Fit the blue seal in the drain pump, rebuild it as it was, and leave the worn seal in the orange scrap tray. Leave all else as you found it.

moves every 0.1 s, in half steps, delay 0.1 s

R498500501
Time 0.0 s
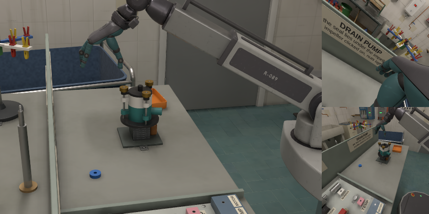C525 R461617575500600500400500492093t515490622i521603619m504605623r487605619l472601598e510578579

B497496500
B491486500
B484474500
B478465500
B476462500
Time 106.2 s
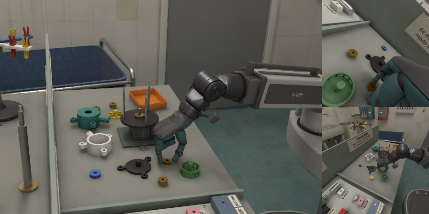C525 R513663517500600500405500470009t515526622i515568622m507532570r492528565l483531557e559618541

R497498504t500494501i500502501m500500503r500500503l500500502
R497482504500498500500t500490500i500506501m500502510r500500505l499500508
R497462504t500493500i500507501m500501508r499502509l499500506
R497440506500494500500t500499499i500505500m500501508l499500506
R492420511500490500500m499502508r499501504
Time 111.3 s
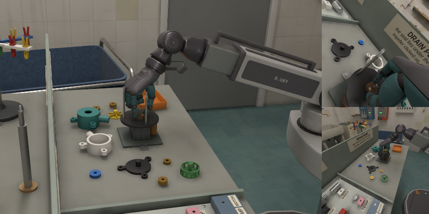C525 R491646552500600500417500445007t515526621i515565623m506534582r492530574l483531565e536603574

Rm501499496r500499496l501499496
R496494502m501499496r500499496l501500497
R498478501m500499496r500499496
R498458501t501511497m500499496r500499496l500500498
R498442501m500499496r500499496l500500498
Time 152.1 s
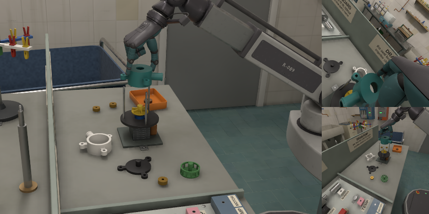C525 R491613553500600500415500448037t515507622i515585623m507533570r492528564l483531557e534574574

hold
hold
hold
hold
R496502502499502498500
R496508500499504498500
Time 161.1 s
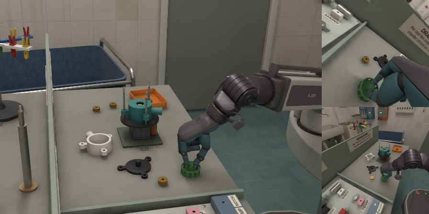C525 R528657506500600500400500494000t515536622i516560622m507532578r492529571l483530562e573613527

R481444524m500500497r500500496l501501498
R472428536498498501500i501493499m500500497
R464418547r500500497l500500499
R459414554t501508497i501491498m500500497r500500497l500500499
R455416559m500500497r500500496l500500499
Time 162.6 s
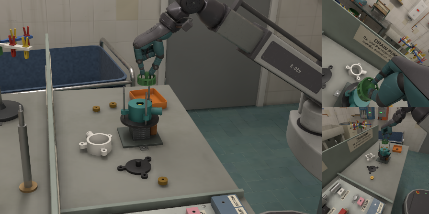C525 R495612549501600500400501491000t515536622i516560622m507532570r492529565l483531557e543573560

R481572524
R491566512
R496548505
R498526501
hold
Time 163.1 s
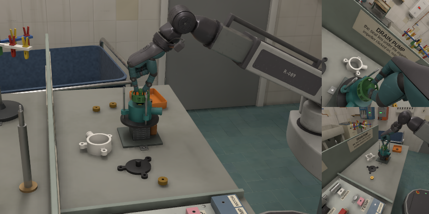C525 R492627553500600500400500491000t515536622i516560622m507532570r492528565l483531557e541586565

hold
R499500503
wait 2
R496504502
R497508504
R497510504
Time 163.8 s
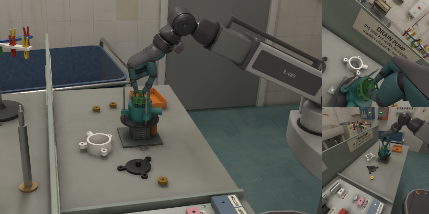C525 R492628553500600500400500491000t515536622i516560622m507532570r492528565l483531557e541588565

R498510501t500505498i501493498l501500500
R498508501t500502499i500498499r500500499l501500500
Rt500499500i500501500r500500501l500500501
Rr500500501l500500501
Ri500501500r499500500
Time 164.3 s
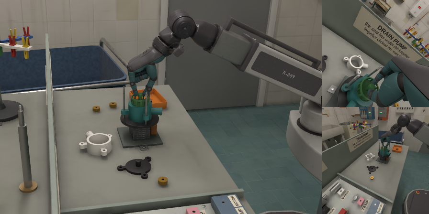C525 R492630553500600500400500491000t515535622i516561622m507532570r492528565l483531557e541589565

Rt500499500i500501500r500500499
Rt500498500i500503501
Rl501500500
Rt500497500m500500503r500500502l500500502
Rt500495500i499502500m500501507r499501506l500499505
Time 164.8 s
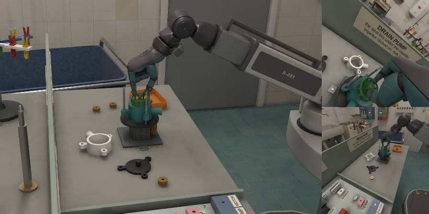C525 R492630553500600500400500491000t515533622i516565623m507532570r492528565l483531557e541589565

Rt500496500l500501509
Rm500503511l500501505
Rm500502507r500501503l500501503
R498496501t500499500i500501500m500502506r500501503l500501502
R498482501t500495500i500504500m499502505r500501503l500501503
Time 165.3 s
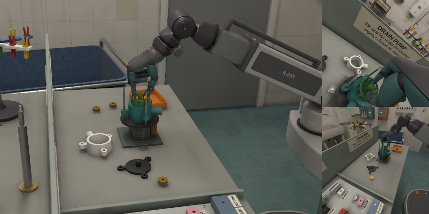C525 R492629553500600500400500491006t515529622i515566623m507535582r492530573l482531564e541589565

R498468501t500492500i500508500r500501503
R491456496500504500500t500490500i500510500r500501503l500501502
R481450490500510500500t500489500i500512500r500501503l500501502
R466462480499512498500t500488500i500512500l500500504
R453484469499514498500t500488500i500512499
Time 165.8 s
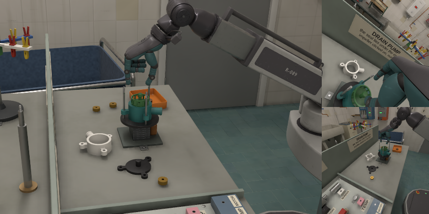C525 R489619552500600500400500496025t515517622i515578623m506536586r491531577l482533568e539581563

R438510458500516500500t500488500i500511499
R431532453500518500500t500488500i500511498
R431552453500520500500t500490500i500509498
R438566457499520503500
R446576464499520503500
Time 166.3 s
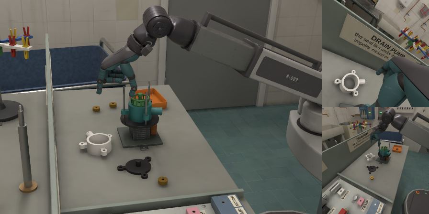C525 R473626540501600500401501512050t515500622i515595621m506536586r491532578l482532570e524583549

R455584472500520500500i500501500
R466586480500518500500
R479580486500516500500
R489562492499512503500
R495544498499508503500
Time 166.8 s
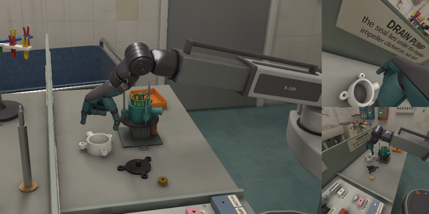C525 R464648533501600500404501528053t515498622i515596621m506536586r491532579l482532570e513602538

R499522503500504500500
R499508503
hold
hold
R499514503
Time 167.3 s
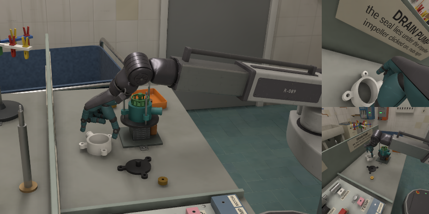C525 R463652533500600500405500531053t515498622i515596621m506536586r491532579l482532570e513607537

R501530502t500502500i500501500
R501530502t500505500i500498501
R499522503t500508500i500495501
R499512503t500510500i500491502
R499504503t500509500i500490502
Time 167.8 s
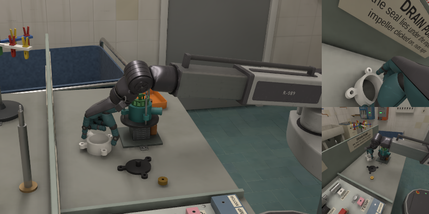C525 R463658533500600500405500531046t515504622i515593621m506536586r491532579l482532570e514612537

Rt500502500i500491501
Ri500498500
Rt501509500i500491501m501499497r500499496l501500498
Rt502521498i501484501m501498496l501499496
Rt501523498i501480501m500498496r500499496l502499496
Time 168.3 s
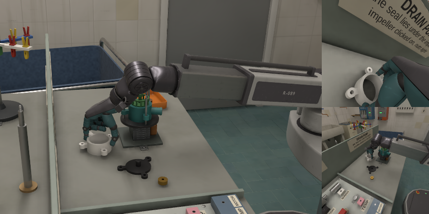C525 R463659533500600500405500531039t515507622i515588622m506536585r492531577l482532569e514612537

Rt501525497i501477500m500498496r500499496l502499496
Rt501526496i501477500m500498496r500499496l502500496
Rm500499496r500499496l501499496
Rt502525496m500499496r500499496l501499496
Ri502479499m500499496r500499496l500499496
R498492501m500499496r500499496
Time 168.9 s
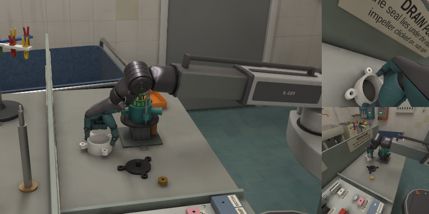C525 R463658533500600500405500531037t515506622i515585623m507533578r492530571l484530562e513612537

R498474501m500499496r500499496
R501448502i501480499m500499496r500499496l500501499
R503422505
R506402506m500500497r500500496l500501499
R509394509
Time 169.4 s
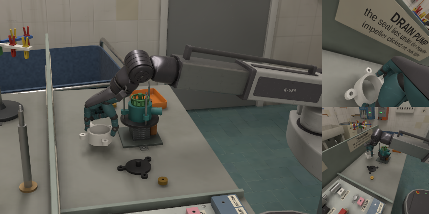C525 R464648533500600500405500531037t515506622i516584623m507531572r492528567l483530558e514603537

R514392513
R519392517
R527396524500502500500
R537400530
R547414536
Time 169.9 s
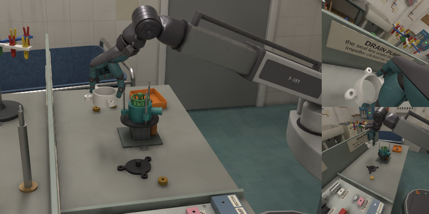C525 R469619537500600500405500531037t515506622i515584623m507532571r492528565l483531557e517579540

R556430544
R563458548
R564488547
R557520542
R544546535
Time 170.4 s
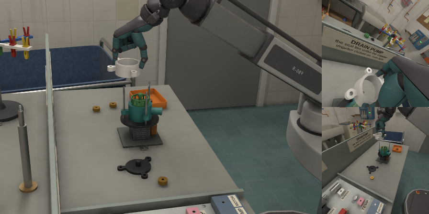C525 R484604548500600500405500532037t515506622i515584623m507532570r492528565l483531557e532566550

R530556525
R514552513
R503536505
R499516503
hold
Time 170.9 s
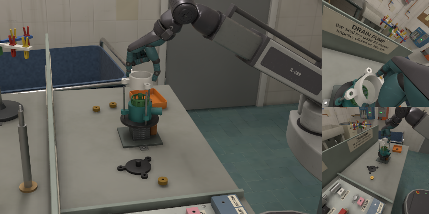C525 R492616553500600500405500532037t515506622i515584623m507532570r492528565l483531557e540578555

hold
R496502502
R495508503
R496516505500502500500
R497520504
R496522502
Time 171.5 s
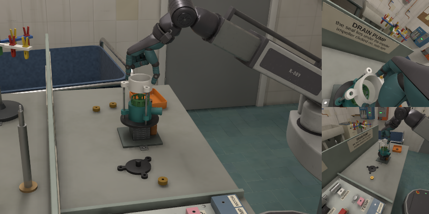C525 R491619553500600500405500532037t515506622i515584623m507532570r492528565l483531557e539580555

R498524501
R499524503
R499522503
R498514501
hold
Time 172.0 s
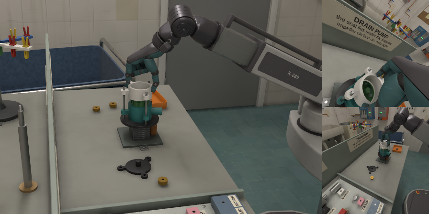C525 R491625553500600500405500532037t515506622i515584623m507532570r492528565l483531557e540585555

hold
hold
R499508503
R499518503
R498520501
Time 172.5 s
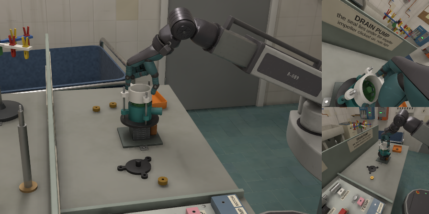C525 R491627553500600500405500532037t515506622i515584623m507532570r492528565l483531557e540586555

R498516501t502520498i501486500
R498508501t500507500i500495500r500500499
R499504503t500499500i500501500r499500500
Rr499500500
Rt500499500i500501500r500500499
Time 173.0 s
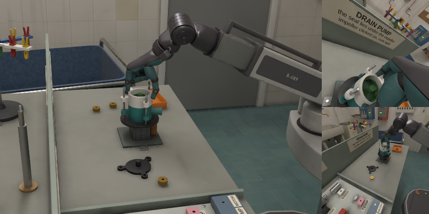C525 R491630553500600500405500532039t515505622i515586623m507532570r492528565l483531557e540589555

Rt500499500r501500500
Rt500497500i500502500
R498498501t500494500i500508499m500501505r500500503l500500503
R498494501t500493500i500511498m500502509r499500505l500500505
R498486501t500496499i500508498m500503512r499502508l500499507
R498478501i500503499m500503510r499502507l500501508
R499472503t500501500m500502507r500501504
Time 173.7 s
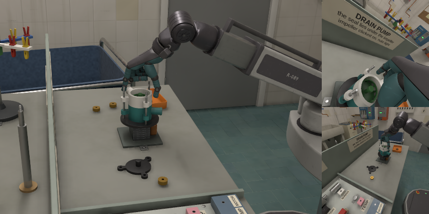C525 R491628553500600500405500532053t515497622i515597621m507534580r492529572l483530563e540588555

R499474503m500502504r500501503l500501504
R496484502m500501503r500501503
Rl500501502
R499500503l500501502
Rl500501502
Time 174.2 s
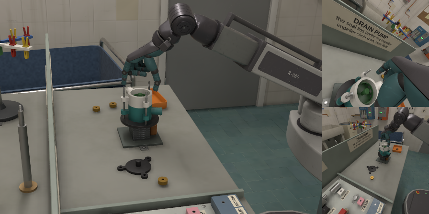C525 R491623553500600500405500532053t515498622i515596620m507536587r492531577l482532568e539584555

Rl500501502
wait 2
Rl500500501
Ri501501500m499501502
Rt500498500i503503500m499508513
Rt500495500i506505499m498527530
Rt500493500i506506499m499549534
Rt500494500i505505499m500557523
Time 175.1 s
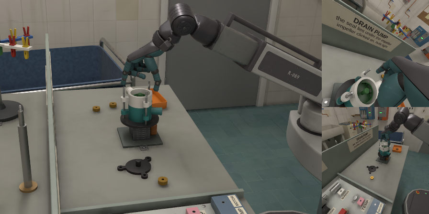C525 R491623553500600500405500532060t515496622i518599620m505544600r492531578l482532570e540584555

Ri503503499m502542508
Rm502525500
hold
R498500501i500499501m500501500
R497488499500496500500t500504500i500496502m500494500
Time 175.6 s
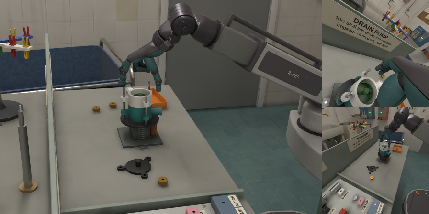C525 R491623553500600500405500532093t515490622i524604619m506603623r492531578l482532570e540584555

R497472495500492500500t500508500i500493502m500490500
R499466482500490500500t500511500i500491503m500489500
R500470463500488500500t500511500i500490503m500489500
R501486440500482500500t500510500i500492502m500489500
R501506422499478498500t500511500i500492501m500489500
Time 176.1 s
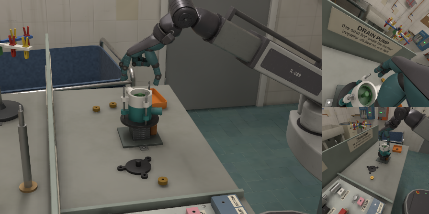C525 R491617549500600500403500525077t515500622i524594622m506591623r492531578l482532570e540578553

R501528415499476498500t500509500i500491501m500489500
R502544412498476501500t500508500i500489500m500489500
R502558417498476501500t500506500i500489500m500489500
R501566422498474501500t500506500i500491500m500494500
R501576431498474501500t500506500i500491500m500496500
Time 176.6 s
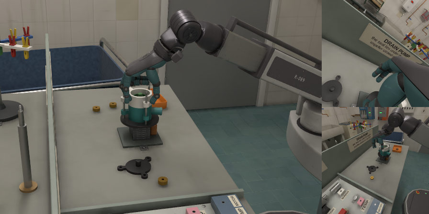C525 R492625526500600501400500504048t515514622i523579623m506575623r492531578l482532570e540585539

R501584440497474499500t500507500i500495500
R499586453499476498500t500508500i500496500
R499584469500478500500t500501499i500496500m500497499
R499570482498482501500t500500499i500499500m500499500
R499552494498486501500t500502500
